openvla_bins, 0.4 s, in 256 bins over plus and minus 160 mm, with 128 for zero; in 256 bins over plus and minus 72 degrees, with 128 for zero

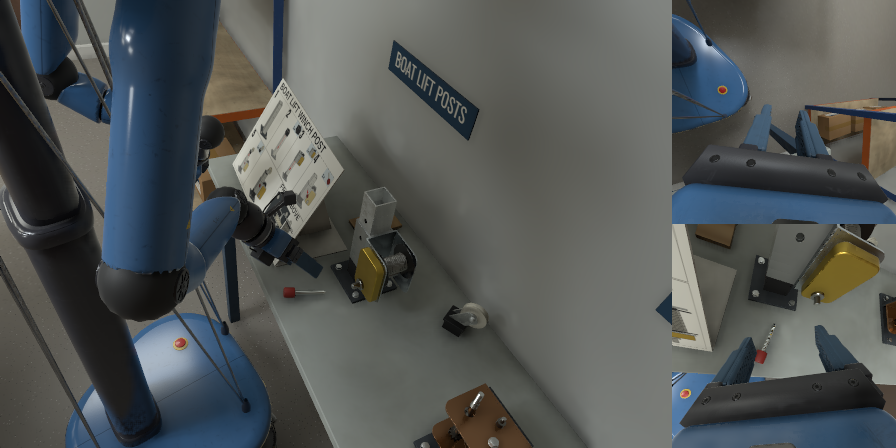R -72 83 1012, 57 51 65, 64 23 -73, 83. L -415 -113 1239, -56 41 72, -15 -90 41, 36. Base. Camera 883, 10 -72 -69

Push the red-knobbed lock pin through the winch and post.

100 137 132 145 133 170 124 128 128 128 128 128 128 97 128 128 128
